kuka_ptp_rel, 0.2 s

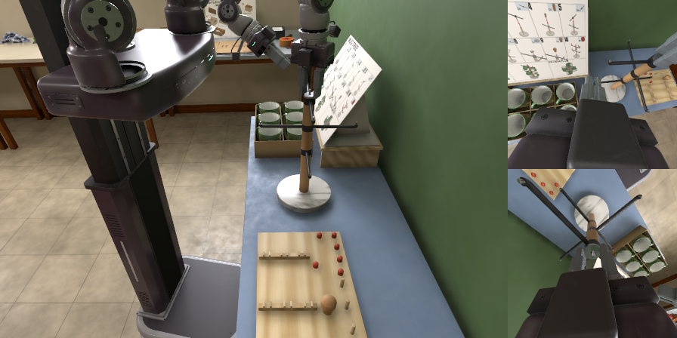R joints -41 39 18 84 1 38 152, 401 109 356, 0 1 -100, -93 36 0, 30. L joints 56 15 51 134 -51 -62 -20, 311 286 369, 77 -9 -63, -11 -99 1, 4. Torso joints 928. Base. Camera 446 -699 686, -20 79 -58, 97 22 -4

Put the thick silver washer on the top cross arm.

R: PTP_REL {A1 0.01, A2 0.25, A3 -0.04, A4 -0.21, A5 0.04, A6 0.15, A7 -0.04}
R: GRIP(42.9)
L: GRIP(7.0)
